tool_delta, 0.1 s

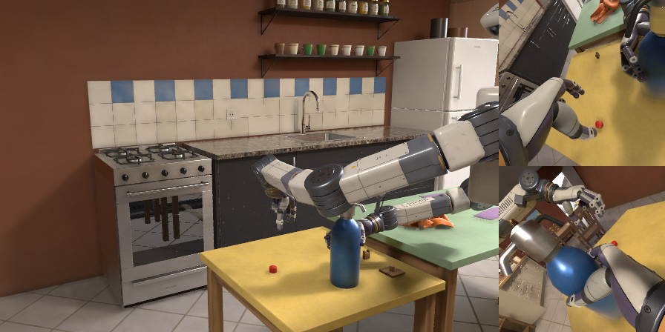R 293 501 1301, -35 21 -91, -93 0 36, 88, tips 14 -3 125, 21 104 125, 4 96 125, -12 96 122, -28 95 107. L 111 461 1367, 1 100 0, -44 0 -90, 76, tips 15 -1 125, 24 -92 126, 6 -92 126, -10 -40 66, -21 -39 60. Base. Camera 641, 0 20 98, 100 1 0

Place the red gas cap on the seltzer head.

R500500500500500500485t499532500i500490502m500490499r500495500l500501499 L480502541500499480501t500500500i500500500m500500500r500500500l500500500 B500500500
